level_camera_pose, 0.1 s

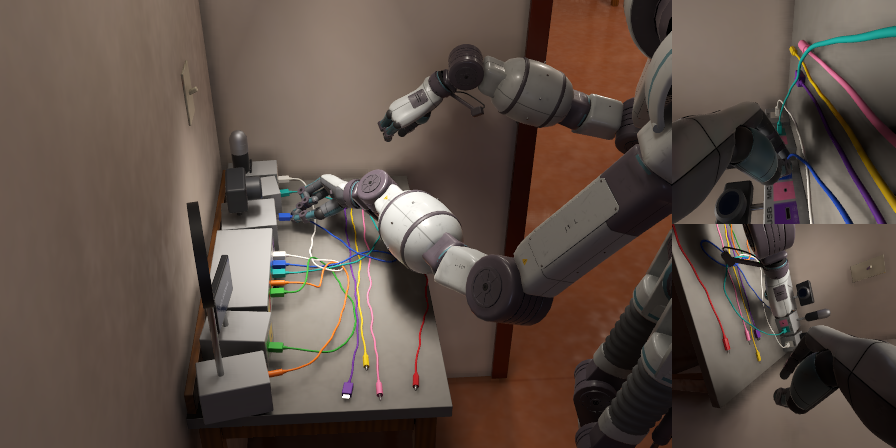R 115 935 1734, -27 80 53, -89 0 -46, 8, tips 21 38 153, 24 78 155, 8 54 93. L -128 1045 1555, -85 53 -4, 13 15 -98, 0, tips 22 -47 152, 25 -68 154, 9 -54 90. Base. Camera 1084, -2 57 82, 100 4 0
R529734683473580553411500454008t500500500i500500500m500500500 L468761639415553496513515402000t500500500i500500500m500500500 B500500500

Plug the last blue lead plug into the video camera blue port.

L467761639415553496513515402001t500497499i500502500
